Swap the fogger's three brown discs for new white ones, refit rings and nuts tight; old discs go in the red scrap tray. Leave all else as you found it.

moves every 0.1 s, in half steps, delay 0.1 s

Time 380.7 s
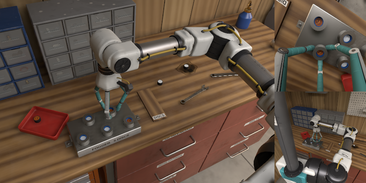C546 R478671385500600500415500447036t500476699i520511699m479512699e567606407

R499496496500358500500t500513497i482489494m518491495
R499496496500358500500t500511497i484490494m516492495
R499496496500358500500
R499498496500358500500e500504500
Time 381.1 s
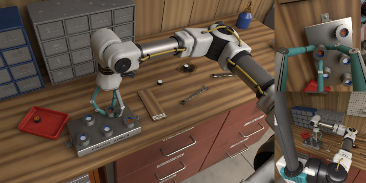C546 R478670385500600500484500401035t500476699i521511699m479513699e567607408

R499498496502358499500
R499496496501358502500
R499496496500358500500
R499498496500358500500e500506500
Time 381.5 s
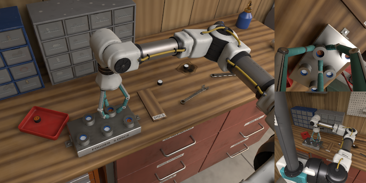C546 R478670385500600500564500423036t500476699i521511699m479513699e567608407

R499496496500358500500t500512497i483490494m516491495
R500496496501366502500
R500498496500406500500
R500498496500452500500t500513496i480489493m518490494
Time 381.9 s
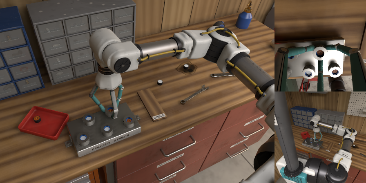C546 R478670385500600500600500497035t500476699i521511699m479513699e566609407

Rt500515496i479488493m519489494
Rt500516495i477487491m522488492
hold
Rt500512497i482490494m516491495
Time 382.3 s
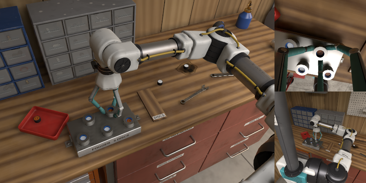C546 R478670385500600500598500518035t500476698i521511699m479513699e566610407

R500496496500502500500t500504499i494497498m505497498
R500496496500512500500t500499500i501500500m499500500
R500498496500552500500t500499500i501501500e503494501
R500498496500596500500t500498500i501501500m498501500
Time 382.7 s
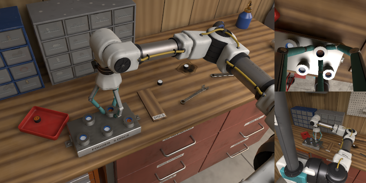C546 R478670385500600500599500514039t500475699i523512699m478514699e566610407

R499498498502626499500t500498500i501501500m498501500
R499498498502636499500i500501500m498501500
R499498498500638500500e503494501
R499498498500638500500t500499500i501501500m499500500
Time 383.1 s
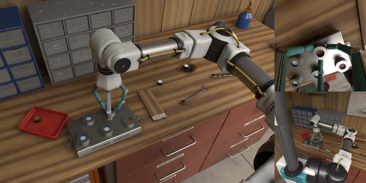C546 R478670385500600500583500444042t500473699i524513699m476515699e566609407

R499498498500638500500i502501500m499500500
R501498497500638500500i501501500
R500498496500640500500t500499501e500494500
R501498497500640500500i500501500m499500500
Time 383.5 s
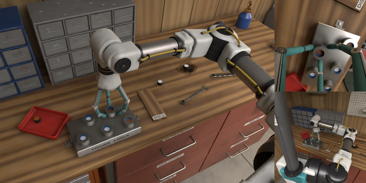C546 R478670385500600500514500401045t500472699i525514699m475515699e567608407

R499498498500640500500
R499498498500638500500
R499498498500638500500e500492500
R499498496500638500500
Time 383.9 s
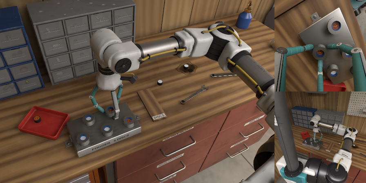C546 R478670385500600500436500423046t500471700i525515699m475515699e567607408

R499496496500640500500
R500498496500640500500e497492499
R501498497500640500500
R501498497500638500500
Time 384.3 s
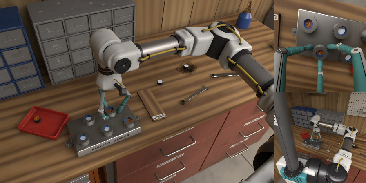C546 R478670385500600500400500497046t500471700i525515699m475515699e567605407

R499498498500638500500e502492499
R499498498500638500500
R499498496500640500500
R499498496500632500500t500503500i498499500m502499500e504490500
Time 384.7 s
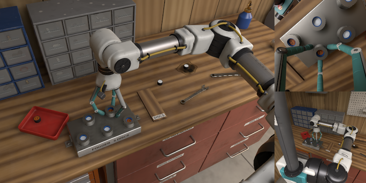C546 R478670385500600500431500572046t500471700i525515699m475515699e567603407

R499498498500600500500t500505500i496497500m504498500
R499496498500560500500t500505500
R501498497500528500500t500505500i496498500m503498500
Rt500503499i496498499
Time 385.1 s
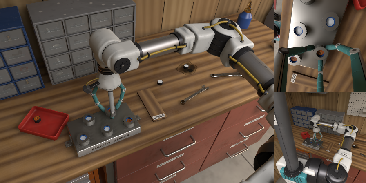C546 R478670385500600500479500598039t500475700i523512700m478514699e567602407

R499498498t500510497i487494496m511493497
R499498498500492500500t500516494i479489492m519488493
R499498498500452500500t500518494i476488492m522486492
R499496498500406500500i477488492
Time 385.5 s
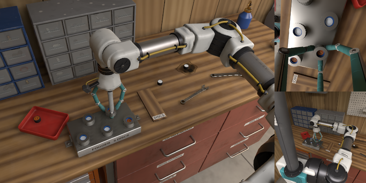C546 R478670385500600500479500598035t500477699i521512699m479513699e567602407

R501496497501374502500i478487492m522487492e501510502
R501496497500362500500i479487492
R499496498500360500500
R499496498500358500500e496508500
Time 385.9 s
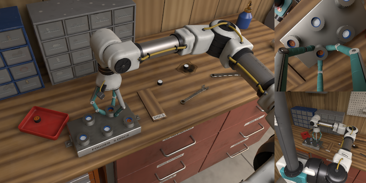C546 R478670385500600500419500559035t500477699i520512699m479512699e567603407

R499494498500358500500
R499494498500358500500
R499494498500358500500
R499494496500358500500e500506500
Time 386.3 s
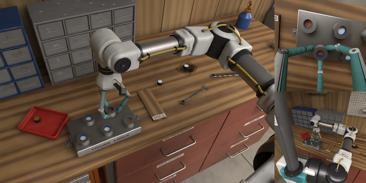C546 R478670385500600500403500477035t500477699i520512699m479512699e567605407

R499494496500358500500
R499494496500358500500
R499494496500358500500e500506500
R499494496501358502500
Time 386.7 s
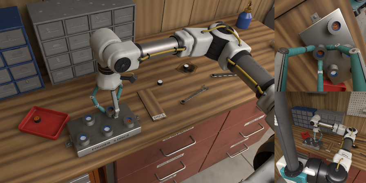C546 R478670385500600500453500412035t500477699i520512699m479512699e567606407

R499492496501358502500
R499492496500358500500e500504500
R499492496502358499500e497502499
R498492494502358499500e497502499
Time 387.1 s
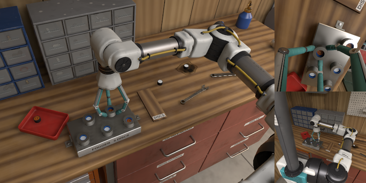C546 R478670385500600499536499407035t500477699i520512699m479512699e567608408

R500492494500358500500e500504500
R500492496500358500500e500504500
R500492496500358500500e500504500
R500492496501366502500e500506500
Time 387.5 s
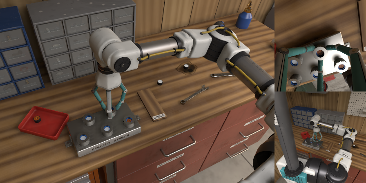C546 R478670385500600500594500466035t500477699i520512699m479512699e567608407

R500494496500406500500
R499500498500452500500
hold
hold
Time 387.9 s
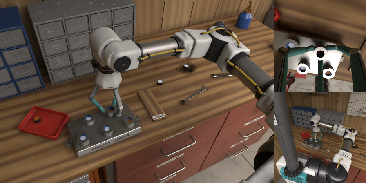C546 R478669385500600500599500517035t500477699i520512699m479513699e566609407

hold
R501480497
R500466500500502500500
R492456514500516500500t500516495m523487491
R482460531500534500500
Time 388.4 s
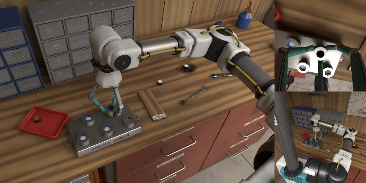C546 R478667385500600500598500517035t500477699i520512699m479513699e567608407

R467470558500554500500
R456484579500568500500
R454508586502578499500e464496484
R459534576502580499500e466510485
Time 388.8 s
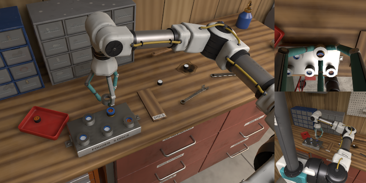C546 R473662394500600499599500490035t500477699i521512699m479513699e563605406

R469562559502576499500e477526490
R477578541503568501500e487540494
R487576522503550501500i477489492m522486491e495540498
R494560507503532501500
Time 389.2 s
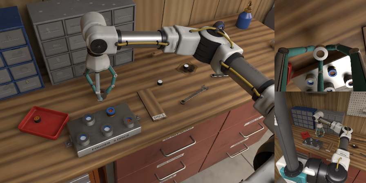C546 R467671406501600499584499446035t500477699i521511699m479513699e559608403

R497538499
R501524497t500512497i483491495m517489494
Rt500504499i494497498m506496498
Rt500499500i501500500m500501500
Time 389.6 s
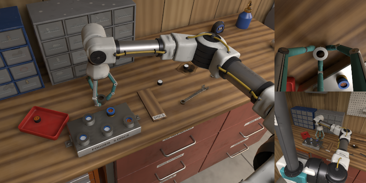C546 R466680408500600500576500435035t500477699i520512699m479513699e558612404

R499498496t500499500i501500500m499501500
Rt500498500i501501500m499501500
Rt500498500i502501500m498501500
Rt500497500i502501500m498501500
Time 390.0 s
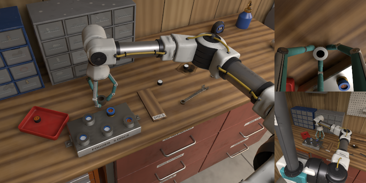C546 R466681408500600500576500435040t500474699i523513699m477514699e558613404

Ri503501500
Rt500498500i502501500m499500500
Rt500498500m499500500
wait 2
Ri501500500
hold
R501494497
R501482497
R500464496
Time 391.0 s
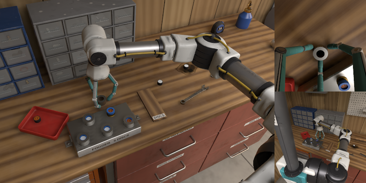C546 R466680407500600500576500435048t500470699i526515699m474515699e558613404

R502442493
R505428485t500501500i498499500m502499500
R514422471t500504500i496498500m503498500
R524422452e517462506
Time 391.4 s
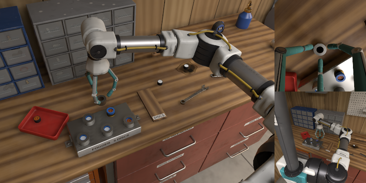C546 R467672407500600500576500435047t500470699i526515699m475515699e559609404

R535442429t500501500i497499500m502498500e528470511
R542466415t500505499i492496498m508495498e531484514
R545494410t500500501i498499500m501499500e531498514
R542510420t500504500i495497499m505497499e524510512
